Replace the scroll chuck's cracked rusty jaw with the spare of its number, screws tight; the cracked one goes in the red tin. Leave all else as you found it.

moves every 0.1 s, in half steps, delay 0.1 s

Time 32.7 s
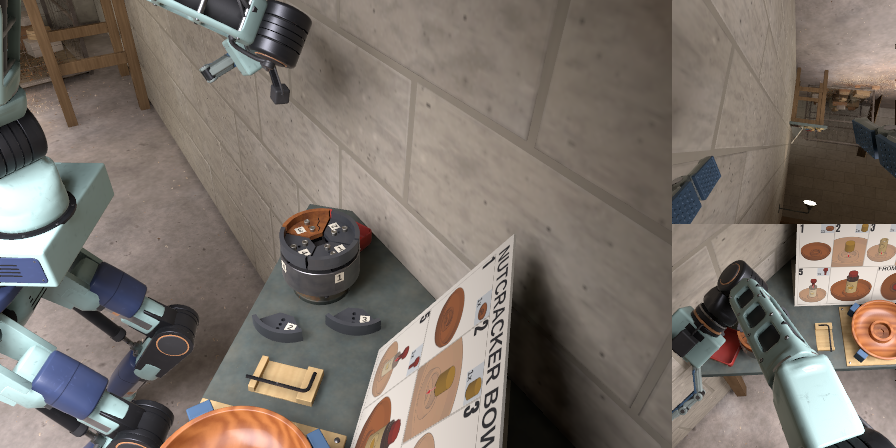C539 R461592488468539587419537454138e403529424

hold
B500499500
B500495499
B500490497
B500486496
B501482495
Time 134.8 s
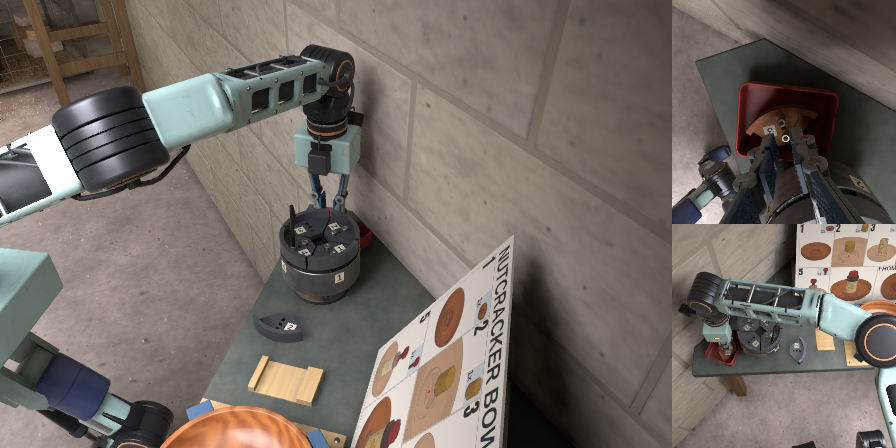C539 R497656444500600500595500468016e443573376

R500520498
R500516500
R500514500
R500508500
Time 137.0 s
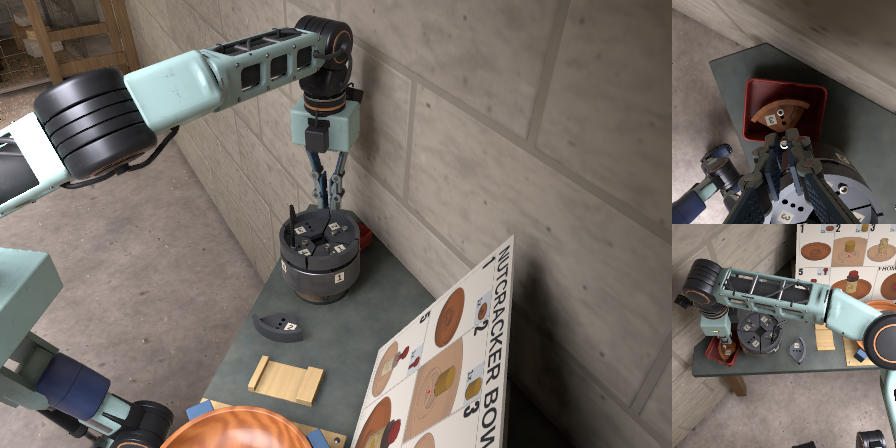C539 R497641444501600500595499468008e440566376

R493450482500476500500e490486486
R487480469500458500500e494494464
R485500461500450500500e496498455
R485502459500446500500
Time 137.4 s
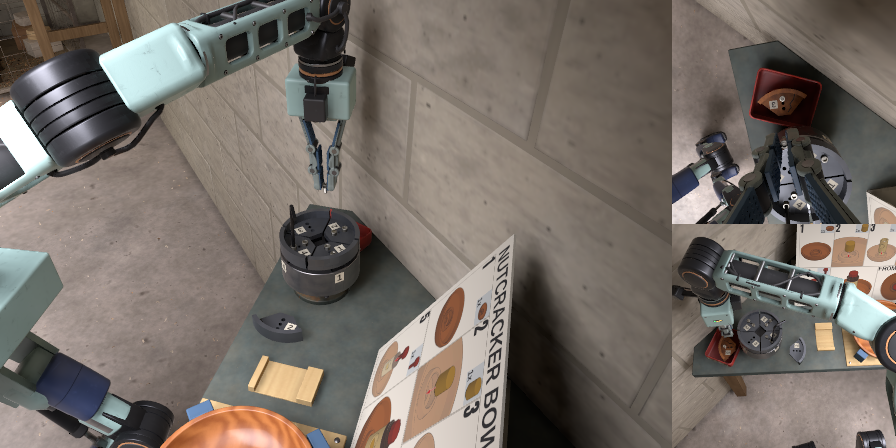C539 R495629439500600501599500490008e437562370

R485502459500446500500
R485500459498446502500
R485502461498450502500
R486506465500454500500e495508460
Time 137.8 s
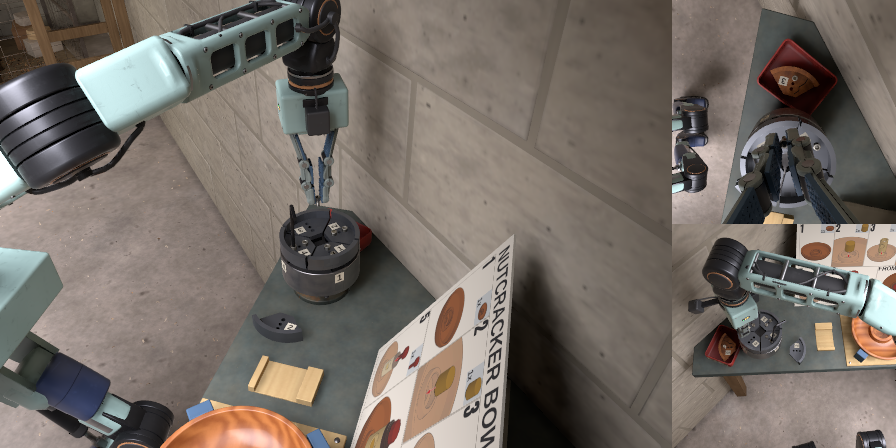C539 R492629430500600500595500530008e435561361

R492514478500470500500
R497522491500488502500
R500522500
R500518500
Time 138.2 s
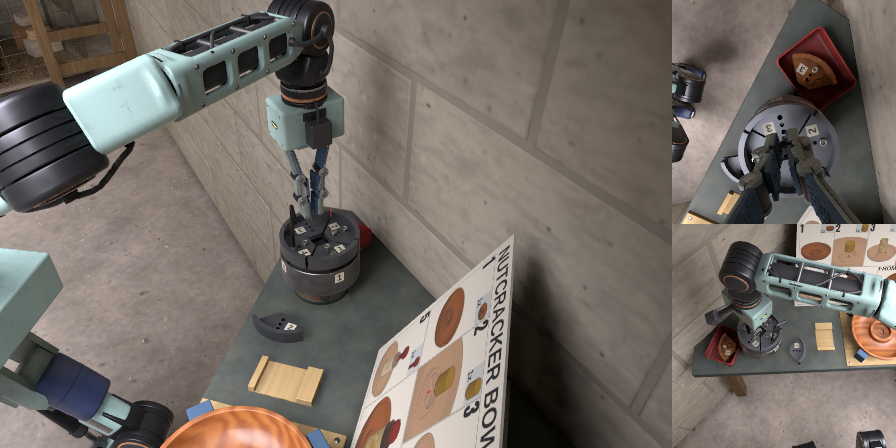C539 R490632426500600500588500547008e435563357

R498512500
R500508500500500498500
hold
hold
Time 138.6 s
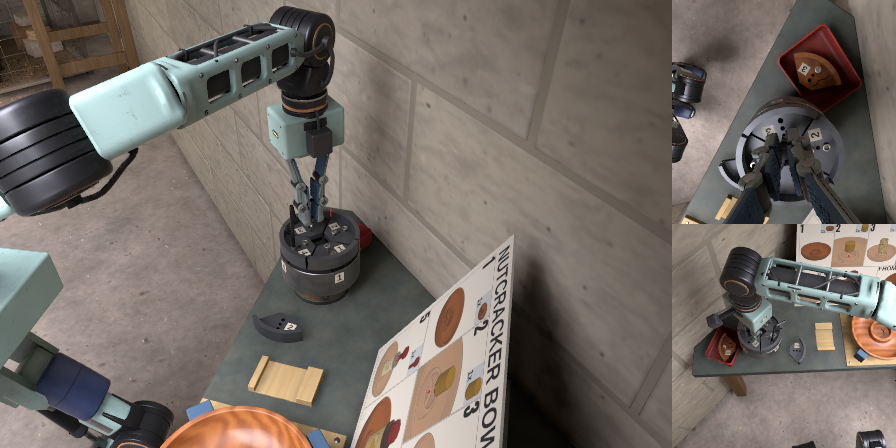C539 R490635426500600500588500548008e435564357

hold
R500502498
R501506496
R500510498
R500510500
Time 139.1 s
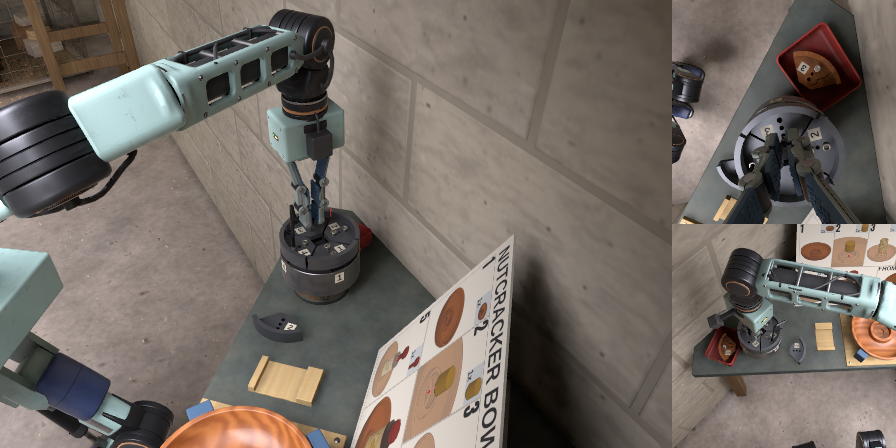C539 R490636425500600501588499547008e435564356

R500510502
R500508500
R500508500
R500508500
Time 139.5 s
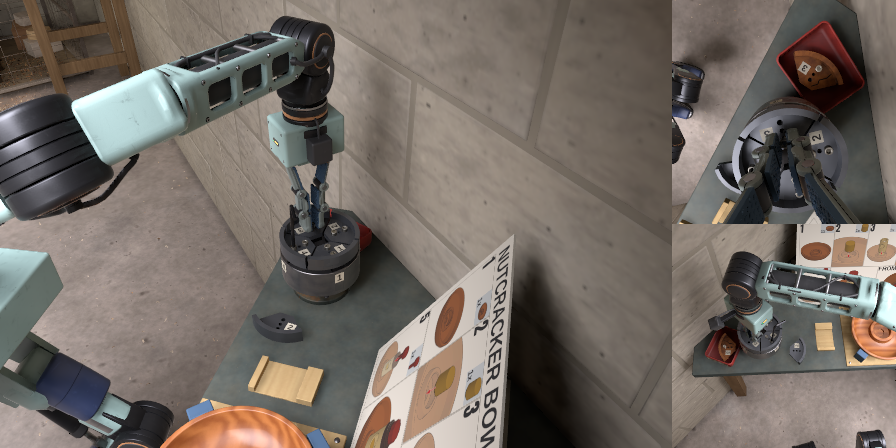C539 R490638426500600500588500547008e436565356

R500508500
hold
hold
R500500498500500500510
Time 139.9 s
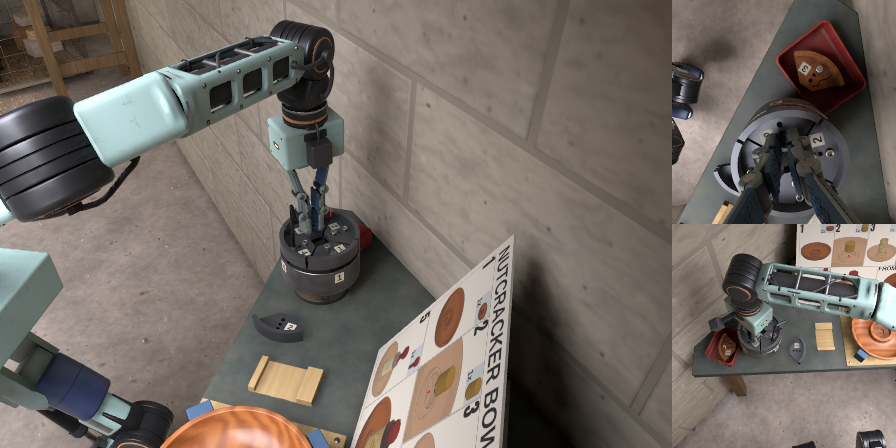C539 R490639426500600501588499548008e436565356

R500500498500500500508
hold
hold
R500496502
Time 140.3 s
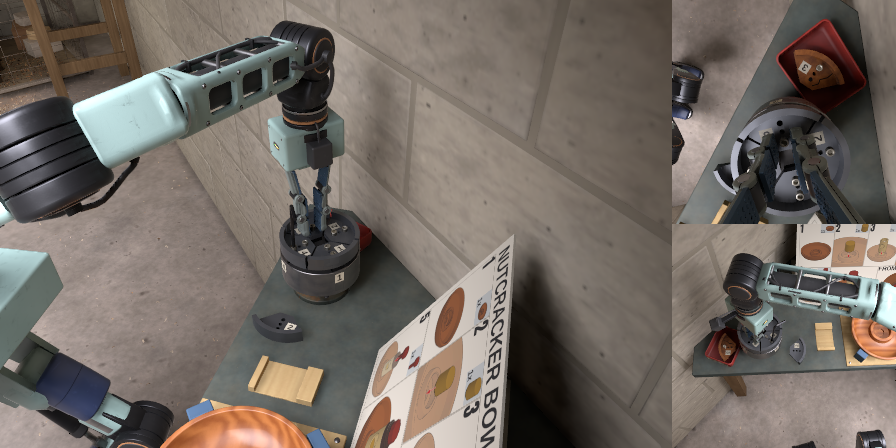C539 R490639425500600501588499547016e436565356

R500472502500502500500
R503450507500508500500e498486514
R509460528500530500500e506492534
R517486550500554502500
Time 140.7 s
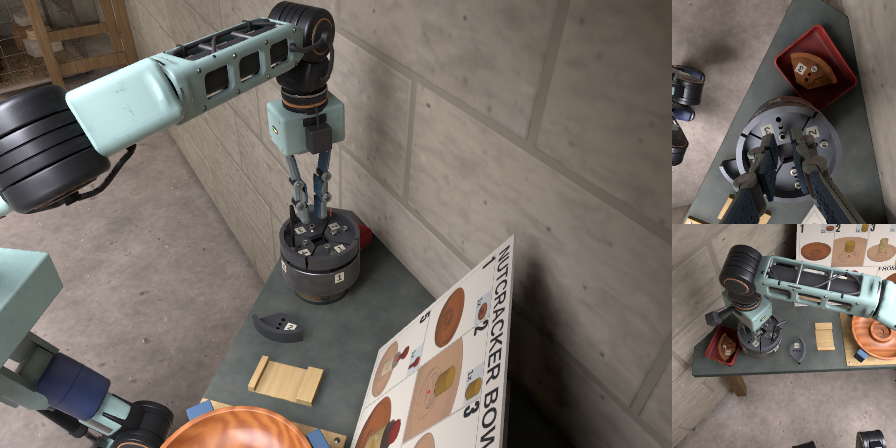C539 R491632427501600501591499542016e435563357

R521498563500568502500
R523498563500570500500
R524502561500568500500
R522510557500564500500e513516563
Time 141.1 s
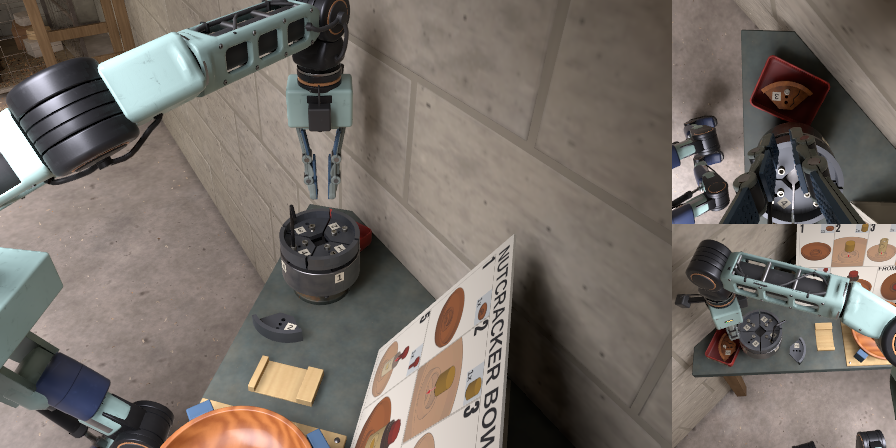C539 R496631441499600500599501487016e438564375

R514532535500540498500e513520531
R506556513500518498500e511520504
R502568502e512522490
R500572500e512524488
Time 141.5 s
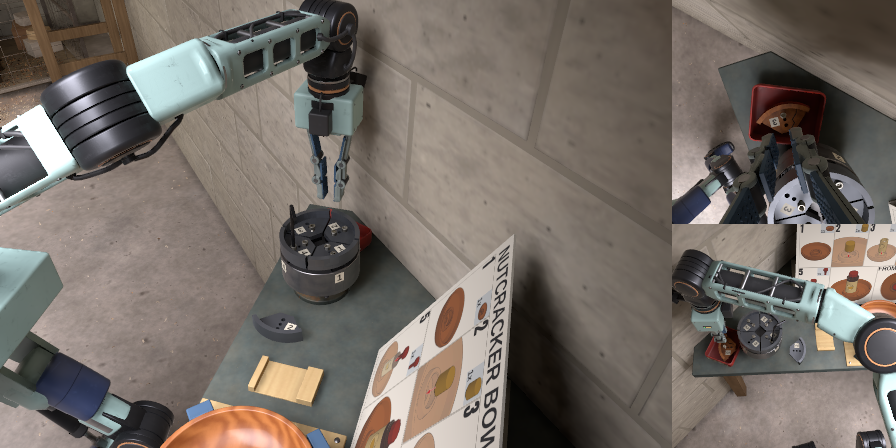C539 R498640446499600500595501468016e441567380

R500566498e512524490
R500554500
R498540500
R500524500
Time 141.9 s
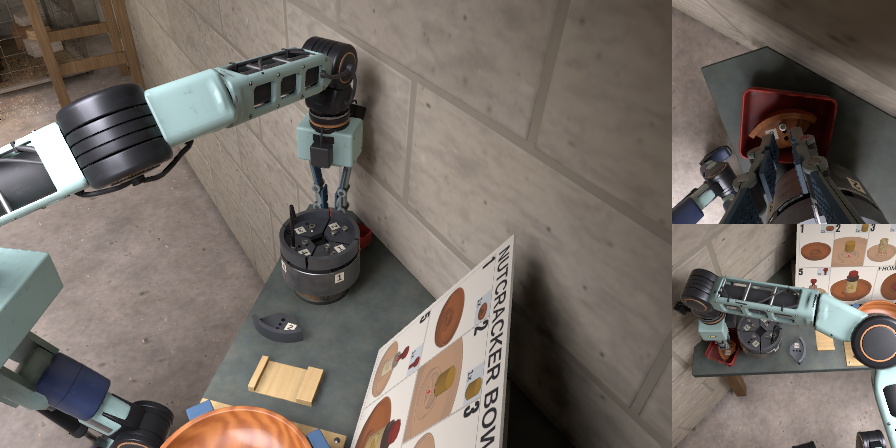C539 R498653446500600500595500468016e443572378

R500510500
hold
hold
hold
R500512500
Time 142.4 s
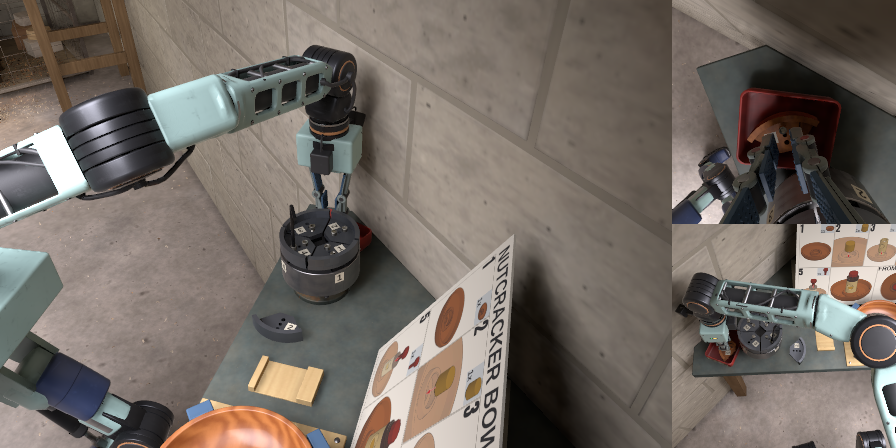C539 R498655446500600500595500468016e444573378

R500524500
R500528500
R500520500
R500510500
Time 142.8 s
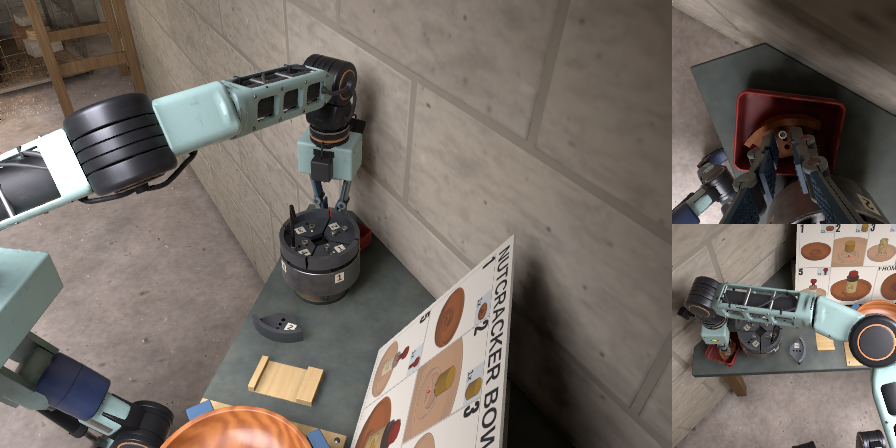C539 R498659446500600500595500468016e444575378

R500504500498502500500
hold
R500500500500500500483
hold
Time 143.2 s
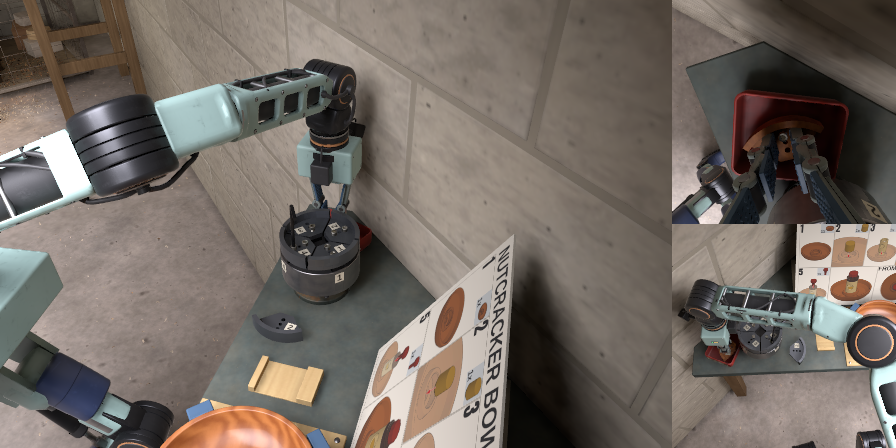C539 R498661446500600499595500467016e444575379

hold
hold
hold
hold
